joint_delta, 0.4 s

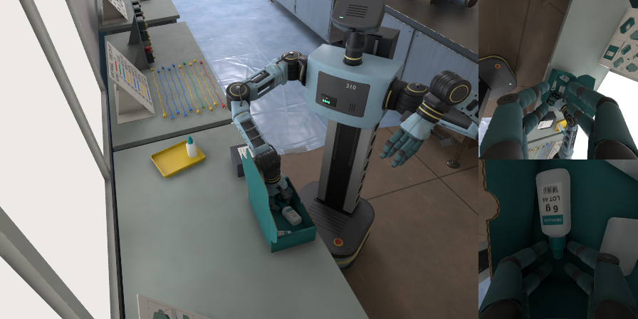R joints 85 22 -100 82 -82 74 -97, 477 -39 807, -13 14 -98, 89 -41 -18, 26, tips 19 -21 131, 19 21 131, -19 17 129, -19 -17 129. L joints 91 77 -47 117 -73 100 31, 416 282 1147, 40 -27 -88, 87 -19 46, 26, tips 19 21 131, 19 -21 131, -19 -21 131, -19 20 131. Torso joints 635. Base. Camera 1206 387 1820, -56 -47 -68, -59 80 -6

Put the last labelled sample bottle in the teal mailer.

R509503499512494503511504t500498500i500502500m500505501r500495501 L500500500500500500500501t500500500i500499501m500500500r500500500 B500500500
